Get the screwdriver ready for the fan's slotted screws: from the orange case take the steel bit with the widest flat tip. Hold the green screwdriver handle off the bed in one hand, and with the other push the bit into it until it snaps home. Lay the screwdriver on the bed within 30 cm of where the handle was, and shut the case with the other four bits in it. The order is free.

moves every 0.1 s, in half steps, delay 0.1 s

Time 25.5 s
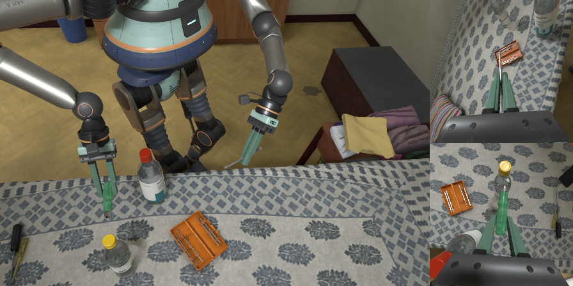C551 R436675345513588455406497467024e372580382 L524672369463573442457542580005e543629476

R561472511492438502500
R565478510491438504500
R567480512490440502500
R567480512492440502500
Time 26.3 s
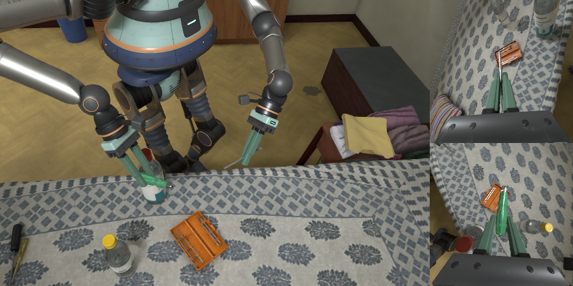C551 R464666349545585472469485406024e377580377 L524672369463573442457542580005e543629476

R560512501492438502500
R557520498490440502500
R555526496490440502500
R554528494490440502500
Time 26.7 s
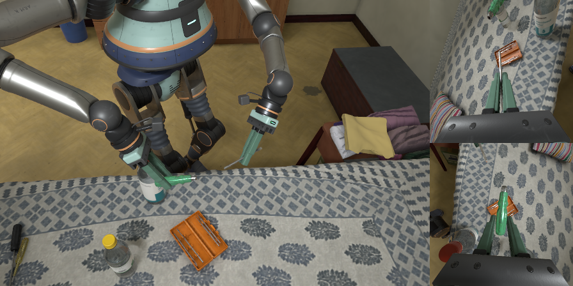C551 R477670349552585489513479403024e385586370 L524672369463573442457542580005e543629476

R551524497492446500500
R548520502494454500500
R541512508494470501500
R534506510496482501500
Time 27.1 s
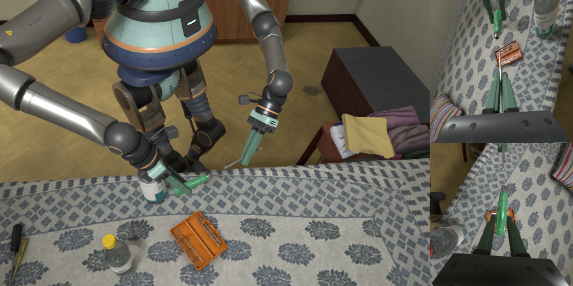C551 R487675349552585502544475414024e394593365 L524672369463573442457542580005e543629476

R523500511e520506491
R515498509e515496492
R510498506e507498496 L500500500
hold
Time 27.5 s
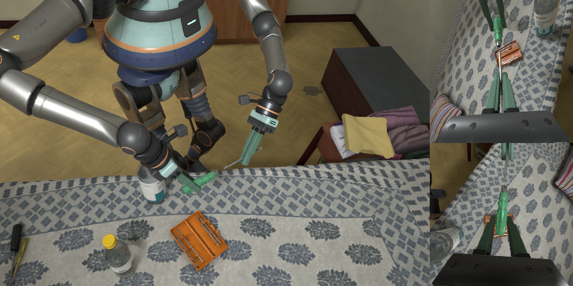C551 R491675350552585503547474415024e397594363 L524672369463573442457542580005e543629476

hold
hold
L498500499
L495500495
R498498500500498500500 L492502494
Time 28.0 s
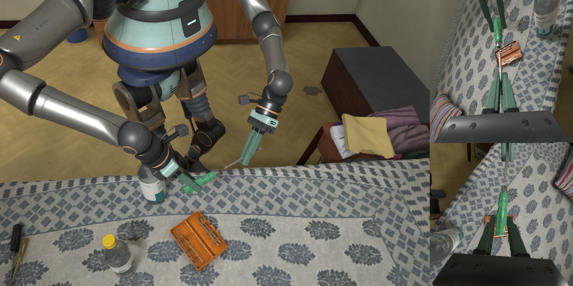C551 R491675351552585503546474415024e397594363 L523672369463573442457542580005e543629475

L490502494
R500500500 L488500495
L490500494
L490502494
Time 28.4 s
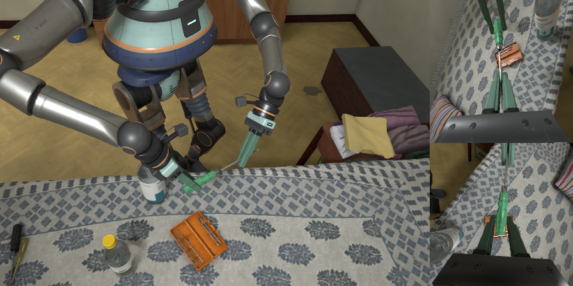C551 R491675351552585503547474416024e397594363 L521672367463573442457542580005e541629474

L490502494
L490502494
L490500494
L490500494
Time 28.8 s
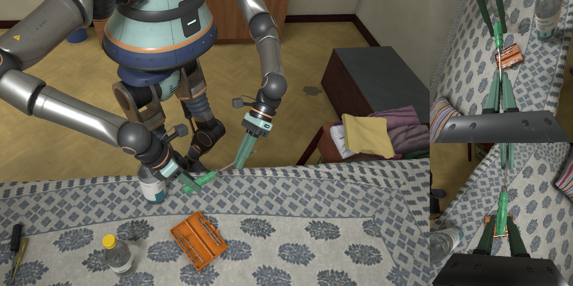C551 R491675351552585503547474416024e397594363 L519673366463573442457542580005e540629473

L490502494
L490502494
L490502494
L490502494
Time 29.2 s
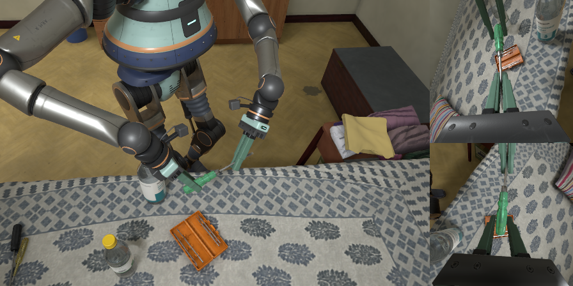C551 R491675351552585503547474416024e397594363 L517673365463573442457542580005e539629472

L490502494
L490502494
R502498501 L488500493
L488500493
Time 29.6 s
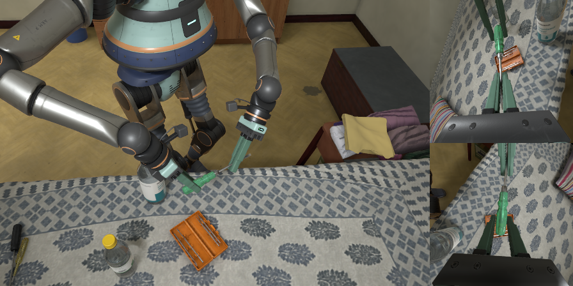C551 R490675350551586503547475415024e397594363 L515674364464573442457542580005e538628470

L485500491
R500500502500500500500 L500498502
hold
R500500500
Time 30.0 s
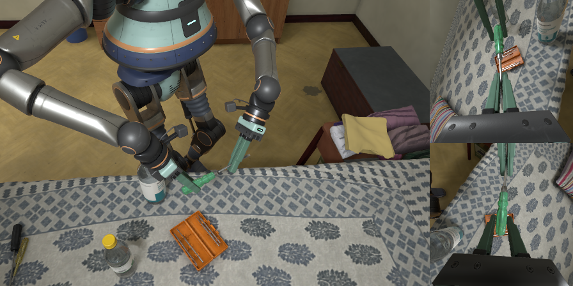C551 R490675350551586502547474415024e397594363 L515673364464573442457542580005e537628471

hold
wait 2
L504498501
L507498502
hold
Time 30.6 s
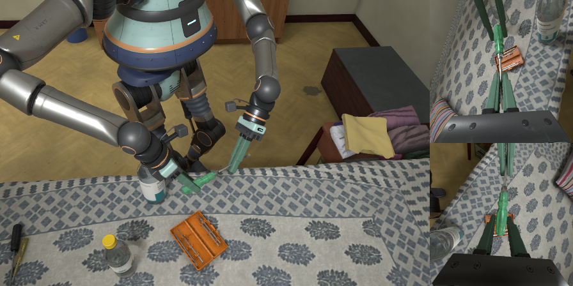C551 R490675350551586503547475415024e397594363 L515673364464573442457542580005e538628470

L505498503
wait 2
L502498501
L502498500499500502518
hold
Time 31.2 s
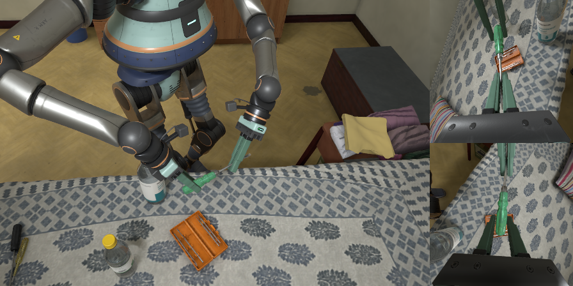C551 R490675350551586503547475415024e397594363 L516673364464573442457542580006e538628471

hold
hold
L501498504500500500510
R500500500 L508486515
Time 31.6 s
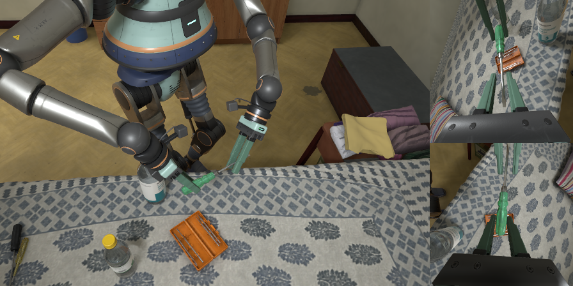C551 R490675350551586503547475415024e397594363 L516673364463572442457542580031e538629471

R498500499 L517472527500500500509
R491504496 L525462541
R483508492 L532462554
R472512487502502500500 L538466569
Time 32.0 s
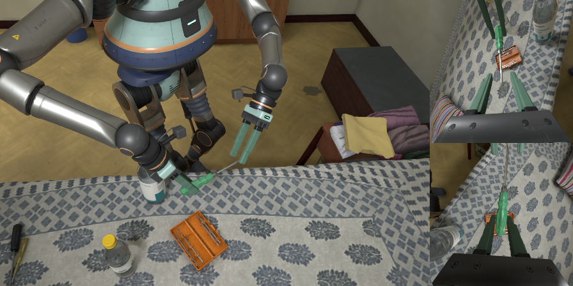C551 R488676349551586503547475415024e396593364 L521666373463572441457542579040e545630479

R461512483502508500500 L544472582
R450512482504516501500 L548478591e549506587
R440510484507526502500 L549482597
R432510484509536504500 L550482601
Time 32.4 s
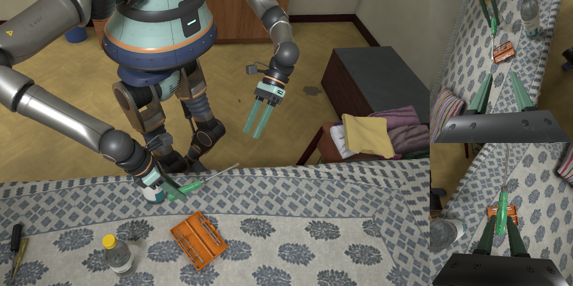C551 R477679345551586499537478410024e390591367 L531660392464572441457543579040e555632497

R427510488512544505500 L550482601
R427516490512546505500 L552482600
R430526493512548505500 L552484598
R436538494512548505500 L548486593
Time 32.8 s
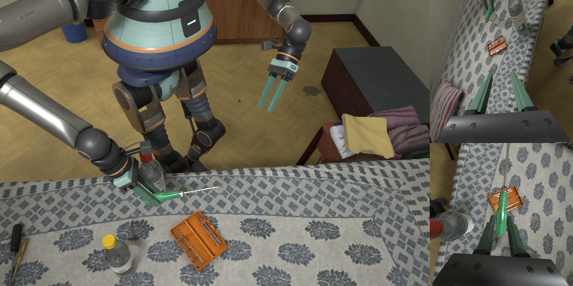C551 R460683343545588489500488401024e383586371 L544656417463572441456542579040e561630519

R439548497512548505500 L542486584
R442554498512550505500 L534488568
R442558498514550505500 L527492549
R444558500514550505500 L515496525
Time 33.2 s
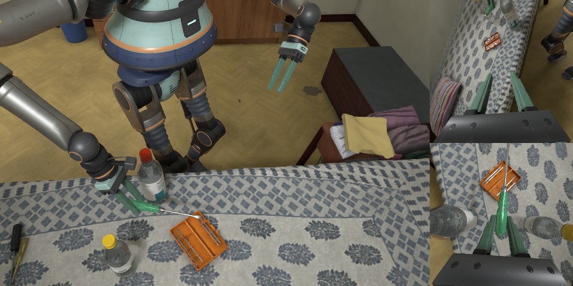C551 R449694343538591483469495405024e383586372 L550654429463572441457543579040e562626533

R444558500512548505500
R452560500509542504500
R461560500509534504500
R473562501507524502500
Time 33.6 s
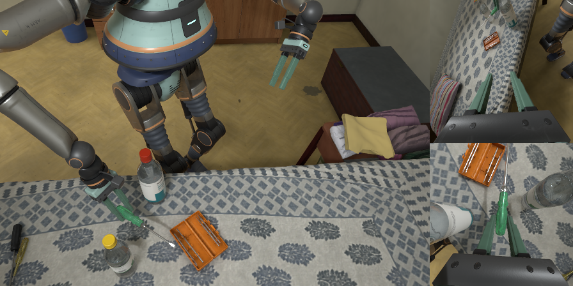C551 R438707343529593480442501419024e386591370 L551654430463572441457542580040e562626534

R485560500502514501500 L500500500
R494560500
R500554498
R500544500500502500500
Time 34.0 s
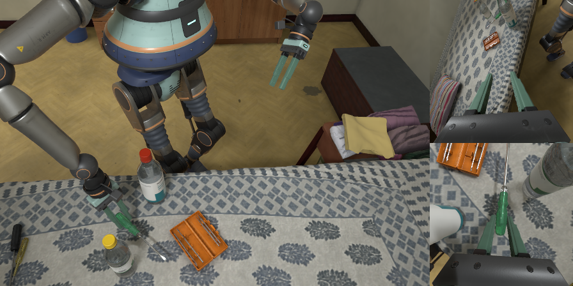C551 R436720343528594480437502422024e391600368 L551654430463572442457542580040e562626534

R500530500
R500516500
hold
hold
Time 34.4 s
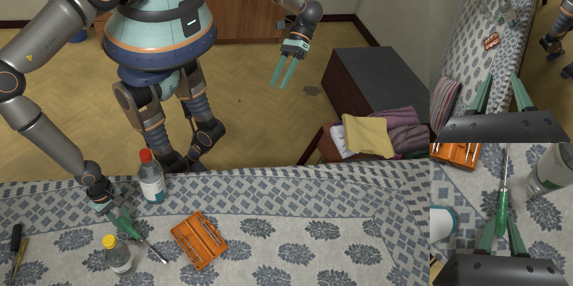C551 R436724343527594480437502423024e393604368 L551654430463572442457542580040e562626534

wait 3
R500504500
R500508500
R500510500
R500510500
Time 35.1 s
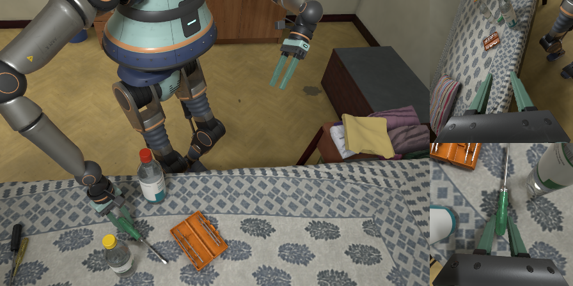C551 R436725343527594480437502423024e393605368 L551654430463572442457542580040e562626534

R502510500
R502510500
R500500500
hold
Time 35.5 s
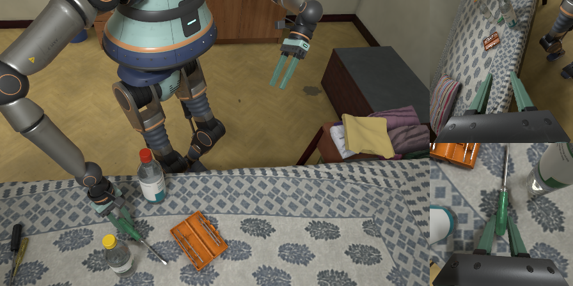C551 R436726343528594479437502423024e393605368 L551653430463572441457542580040e562626534

R502500500500500500500
hold
hold
hold
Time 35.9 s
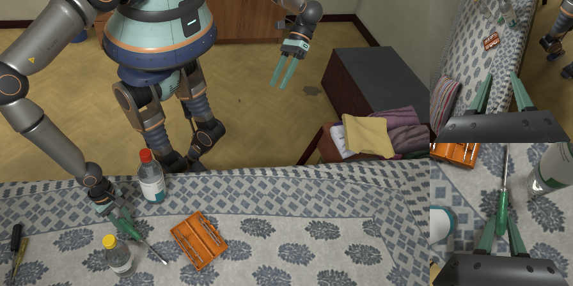C551 R436726343528594479437502423024e393605368 L551654430463572442457542580040e562626534

R500500500500500500514
hold
hold
hold
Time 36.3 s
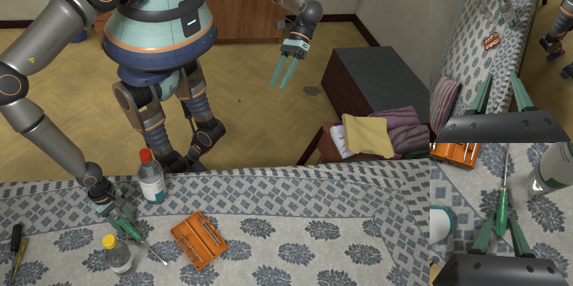C551 R436726343528594479437502423038e393605368 L551654430463572441457542580040e562626534

R500492500
R498466500
R500436500
R502416500
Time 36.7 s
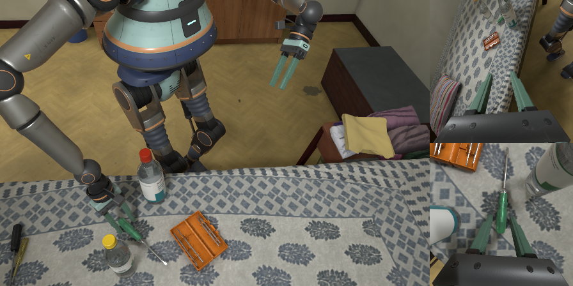C551 R436719343528594479437502423038e390599368 L551654430463572442457542580040e562626534

R508408498500502498488
R523408494499508496500
R542410487497514495476
R562420482495520495500
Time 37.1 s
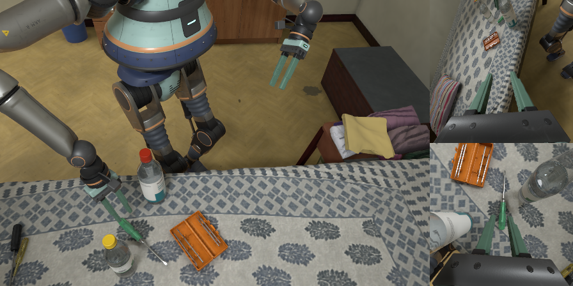C551 R441699342528593476432502427018e384587371 L551654430463572442457542580040e562626534

R579432478493522498500
R595454476488520503500
R603474476484514508500
R610496476481508515500
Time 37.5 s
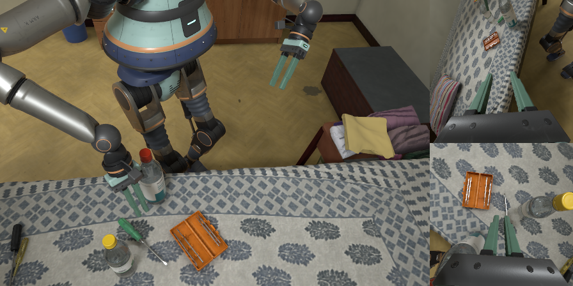C551 R461688337523591465423495437011e390593367 L551654430463572442457542580040e562626534

R609514481479504524500
R604526494478500528500
R592532512476500529500
R582542531473500532500
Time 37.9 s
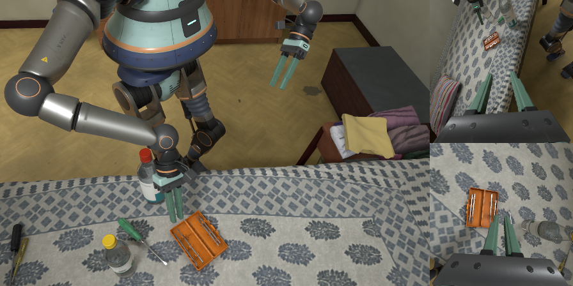C551 R485694336503586448426467442011e416611361 L551654430463572442457542580040e562626534

R575548545472500534500
R570550554473500534500e648566545
R566552557475498533500e651548558
R557550547476498529500e639530568
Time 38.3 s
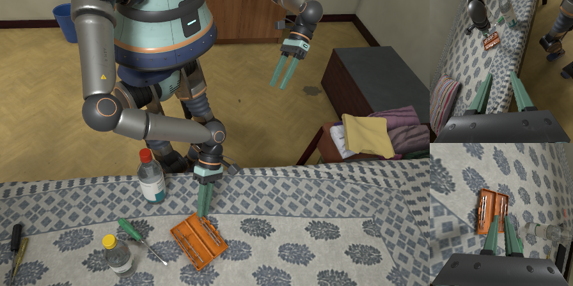C551 R499704345485574435436442449011e448625370 L551654430463572442457542580040e562626534

R544550534481500521500e616522574
R527546516487500514500e578518565
R515544502494500508500e550514551
R502536493e526510530
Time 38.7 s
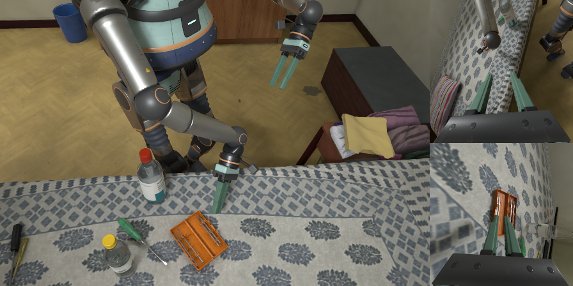C551 R505714349476564427444429456011e467629384 L551654430463572441457542580040e562626534

R499528490
R498516492
hold
hold
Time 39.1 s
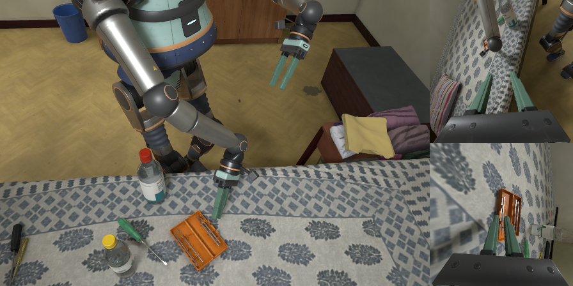C551 R505718348476564427444429456011e469630387 L551654430463572441457542580040e562626534

hold
R498510492500498500500
R496518484e511502510
R496522483e512504514
R497520482
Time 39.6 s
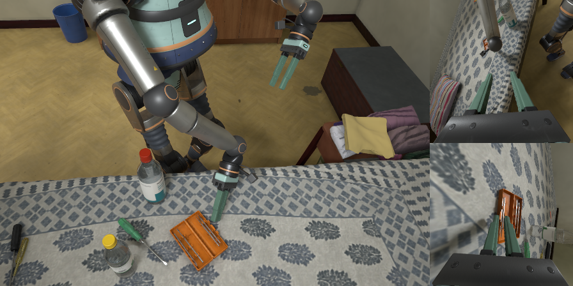C551 R505720346476564427445429456011e470631389 L551654430463572442457542580040e562626534

R494518483
R494514485
R495510489
R496504491
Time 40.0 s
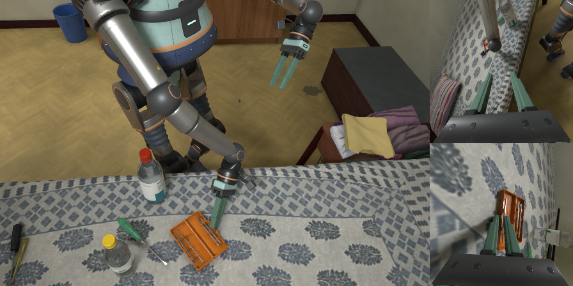C551 R503724342476564427445429456011e470633391 L551654430463572442457542580040e562626534

R497494495
R497486495
R500478498
R498472499
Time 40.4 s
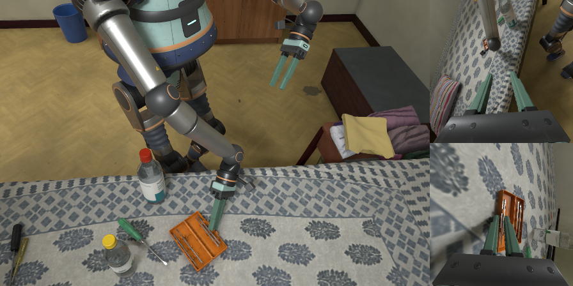C551 R503722341477564427445430456011e469631387 L551654430463572442457542580040e562626534

R495472497
R492474494
R492476492
R492480492500500498496
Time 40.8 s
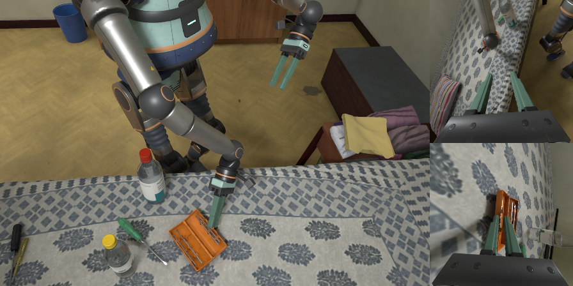C551 R502716341477564427445430456011e466626381 L551654430463572441457542580040e562626534

R489484490506500492500
R487486489514500484500
R484486487522500474500
R486488487527500466500
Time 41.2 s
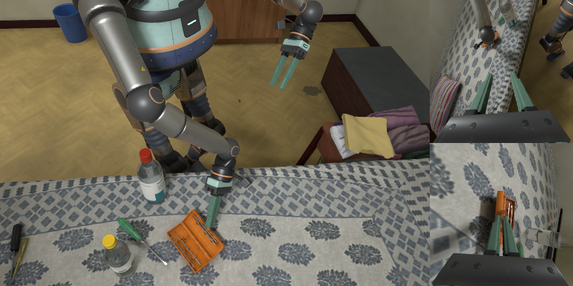C551 R499713338485573434437441449004e457620370 L551654430463572441457542580040e562626534

R486490487530500463500
R484492487530500463500
R484494487527500466500
R487496489524500471500
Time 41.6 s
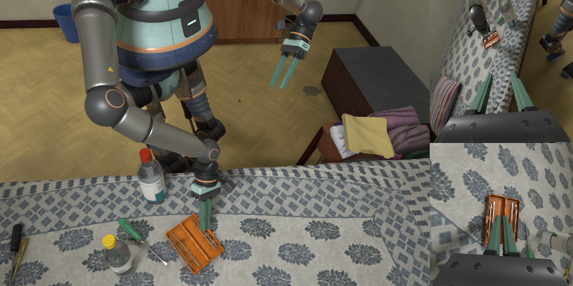C551 R496711336504586449426468441004e438613361 L551654430463572441457542580040e562626534

R492498494514500484500
hold
hold
hold
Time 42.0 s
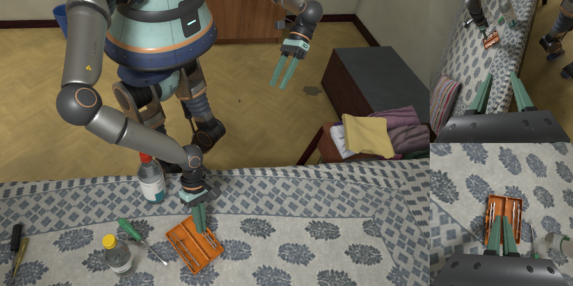C551 R495710335513589456423481439004e433611360 L551654430463572442457542580040e562626534

R500504498
R500506498
R500504500
hold
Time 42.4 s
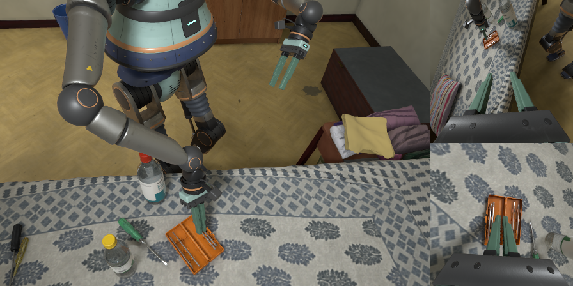C551 R494711335513589456423481439004e433612360 L551654430463572441457542580040e562626534

hold
R500504502
R500506502
R500504500
hold
